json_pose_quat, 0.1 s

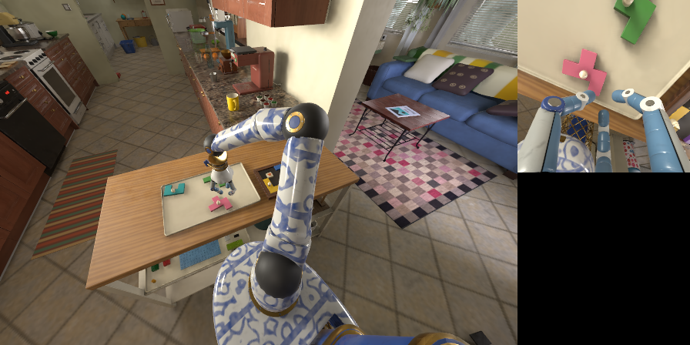R 457 -61 95, -1 0 -100, -25 -97 1, 29, tips 0 -23 146, 20 11 147, -19 11 146. Base. Camera 3 103 713, 54 -41 -74, -61 -80 0
{"arm": {"position": [0.457, -0.061, 0.095], "rotation": [0.003, 0.992, -0.128, -0.006], "gripper": 0.029, "thumb": [0.000, -0.023, 0.146], "index": [0.020, 0.011, 0.147], "middle": [-0.019, 0.011, 0.146]}, "base": [0.000, 0.000, 0.000]}

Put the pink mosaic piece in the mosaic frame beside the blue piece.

{"arm": {"position": [0.465, -0.028, 0.087], "rotation": [-0.001, 0.994, -0.113, -0.004]}}
